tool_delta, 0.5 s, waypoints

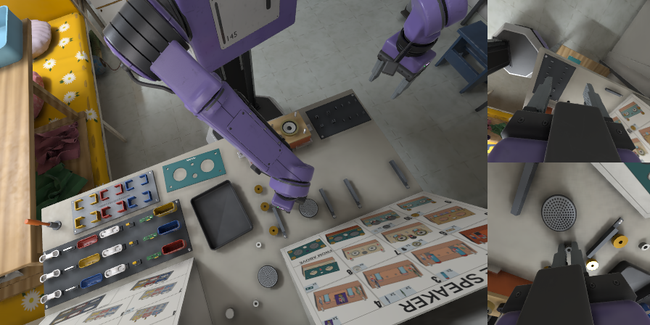R 45 669 145, 0 100 0, -42 0 -91, 13. L 314 543 415, 0 100 0, 58 0 -81, 63. Base. Camera 685, -10 93 36, 99 11 0

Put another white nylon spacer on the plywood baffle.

R483486440500500500488 L500501500 B500500501
